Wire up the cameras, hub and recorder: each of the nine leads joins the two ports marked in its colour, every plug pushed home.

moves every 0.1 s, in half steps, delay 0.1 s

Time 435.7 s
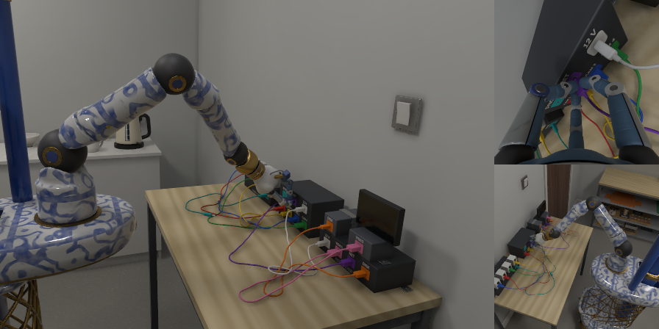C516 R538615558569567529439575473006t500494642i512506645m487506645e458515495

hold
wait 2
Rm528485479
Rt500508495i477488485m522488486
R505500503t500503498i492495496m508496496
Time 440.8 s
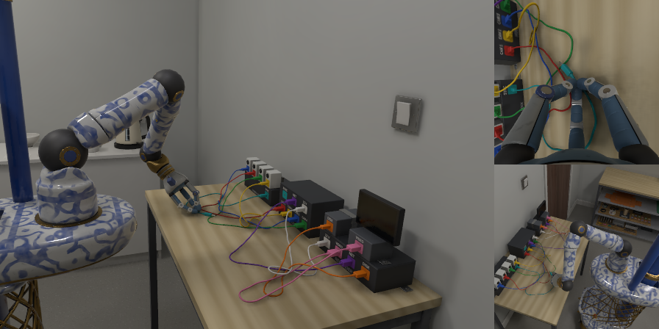C516 R460634576566571476433571524000t500493648i507504648m493504648e444527545

R473502500t500507497m510495495
R462500500m509495495
R453498500i493496496e487506516
R455498499e488506514
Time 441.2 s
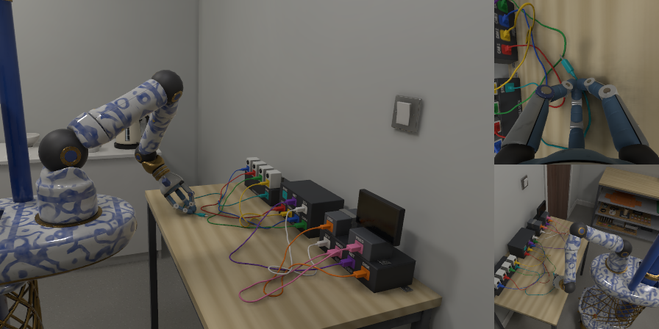C516 R455635576566571476433571524000t500493647i507504647m494504648e442528547

R467496499e490502511
R481488501
R493480501
R496466500t500503497i496497497m505496496
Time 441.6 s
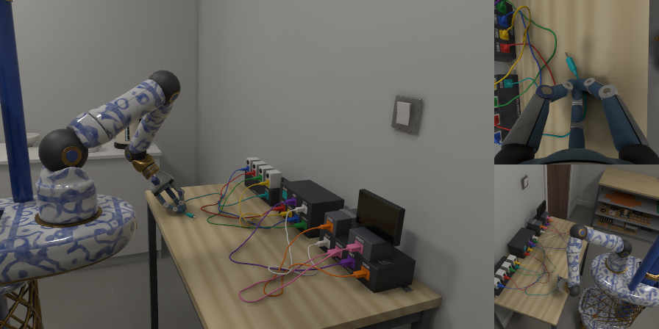C516 R447634576566571476433571524000t500493647i507504647m495504648e440528550

R492456503t500501499i498499499m502498498
R488446505t500494499i504503499m495503498
R487442504t500499500i501501500m498501499
R487450502t500494499i505503499m494503499
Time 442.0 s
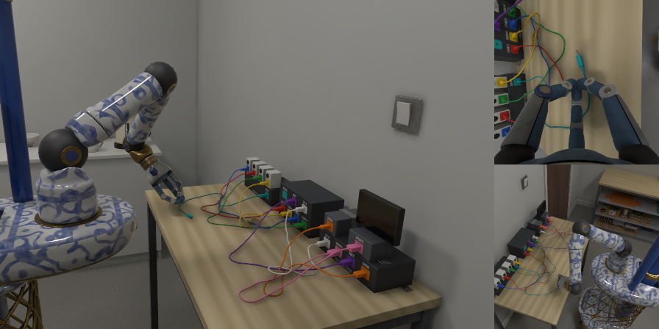C516 R446625577566571476433570524001t500492647i508504647m493504647e438521546

R492466503t500490500i509505500m491505500e495484488
R496482503t500486500i512507500m488507500
hold
R500500500501500498500
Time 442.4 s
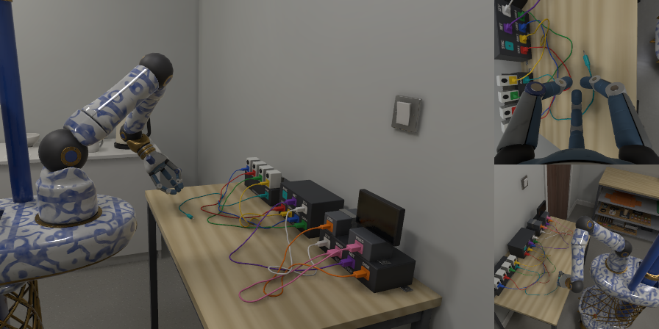C516 R444617577566571476433570524019t500481647i515509646m485509646e436516543

hold
hold
hold
hold
R501506498500512500500
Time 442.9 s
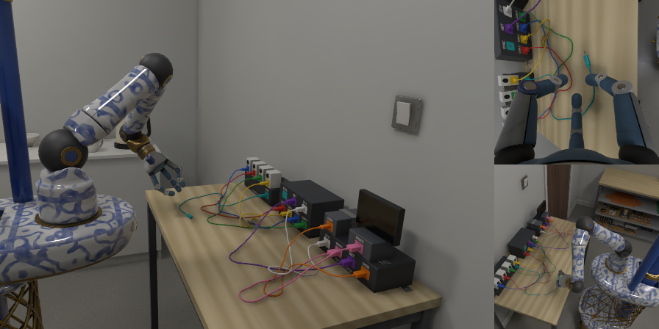C516 R444617577567571476434571524032t500476647i521512647m479512646e436516544

R503514499500526500500t500503500i498499500m502499500
R507528499500542500500t500504499i496498499m503498499
R508534497500554500500t500502500i498499500m501499500
R506530497502548501500t500503499i497498499m503498499
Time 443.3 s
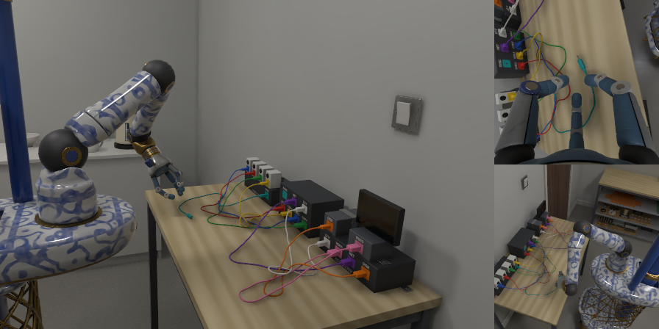C516 R444621576559570460441571539028t500479646i519511646m481511646e437521547

R504520497502532501500t500504498i495497498m505497498
R501510498500516500500t500499500i500500501m500500501
Rt500498501i501501501m499501501
hold
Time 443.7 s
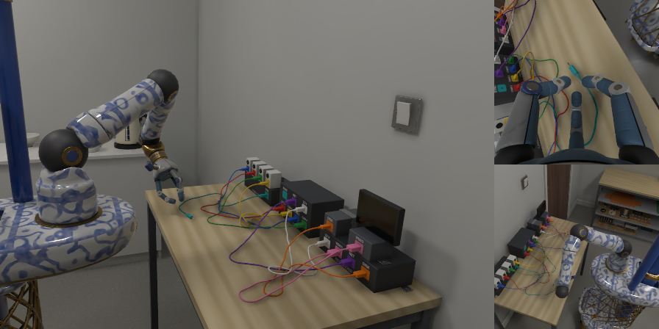C516 R445625576549571449451571550023t500480645i516510646m483510646e439527550

hold
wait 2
R515504488e514502490
R530512477
R542522468
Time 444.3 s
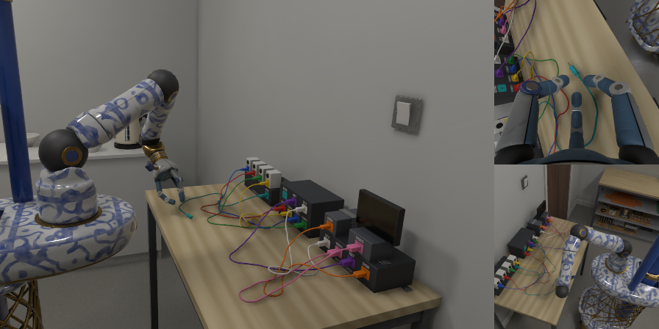C516 R447626574549571449451571550026t500478647i518511647m482511646e442528548

R544528464500502500500
R533530472
R516528486
R506520497
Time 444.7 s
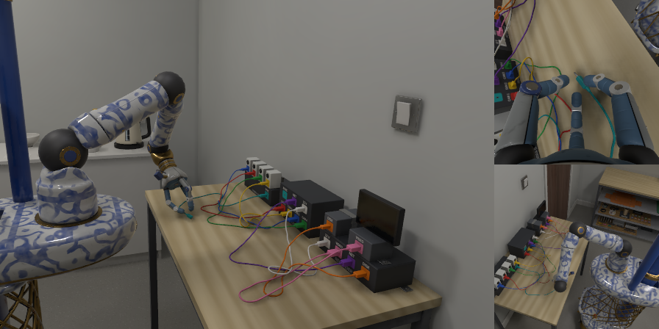C516 R454631568549571449451571551026t500478647i518511647m482511646e445529546

R501512498
hold
hold
Ri501500500
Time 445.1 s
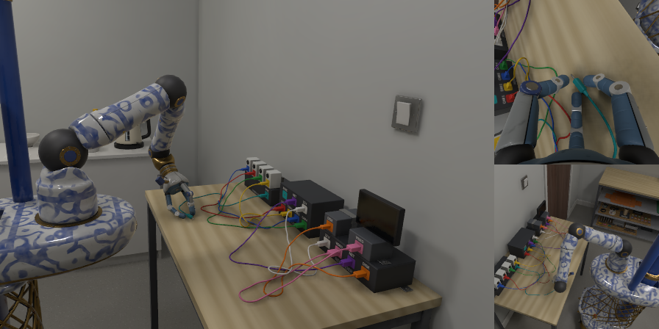C516 R455634567549571449451571551027t500478647i518510646m482510646e446531547

hold
R500500500
R502504501500498500500
R502506501500496500500
hold
Rt500503500i498501501m501500501
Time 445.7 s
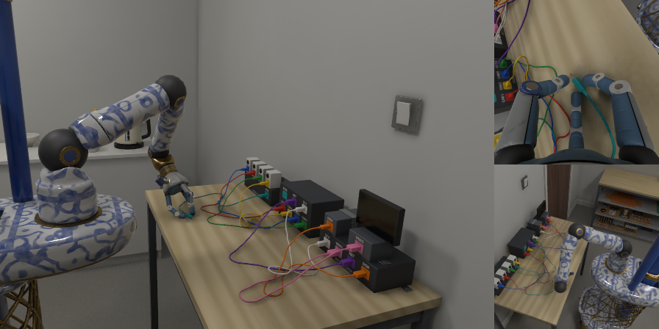C516 R455635568550571450450571550025t500478647i519509646m482509646e445531547

R502504501t500509500i493498501m506498501
Rt500505499i496500500m503500500
R501504498t500505498i493499498m506498498
R501504498t500509496i487495494m513494494
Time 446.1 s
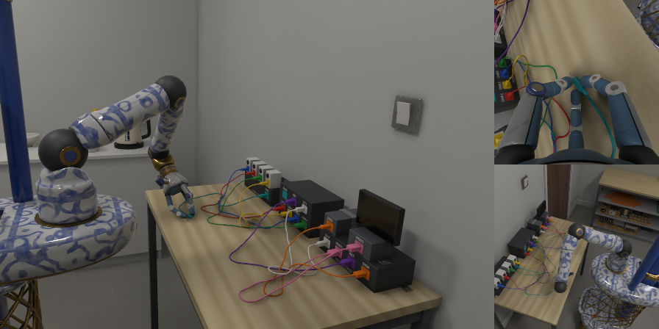C516 R455635568550571450450571550015t500485646i514506646m486506646e445531547

Rt500514493i483492490m518491490
R500502500t500512495m516492491
Rt500506497
Ri484495492
